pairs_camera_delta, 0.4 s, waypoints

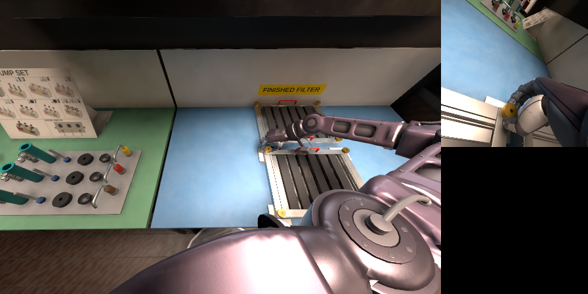R 205 7 622, -1 55 83, -94 -28 18, 18, tips 13 24 104, 20 56 105, 6 54 105, -9 36 47, -18 35 43. Base. Head -20 56. Camera 574, 0 -56 -83

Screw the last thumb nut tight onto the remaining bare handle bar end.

position x=+0 y=+4 z=+5 rotation rx=+0.0 ry=+2.6 rz=+4.0 grip=-14 thumb thumb_x=+1 thumb_y=+16 thumb_z=-5 index index_x=-1 index_y=-8 index_z=-2 middle middle_x=-1 middle_y=-8 middle_z=-3 ring ring_x=+0 ring_y=+0 ring_z=+0 little little_x=+0 little_y=+0 little_z=+0 | base forward=+0 left=+0 turn_left=+0.0 | head pan=+0.1 tilt=-0.1
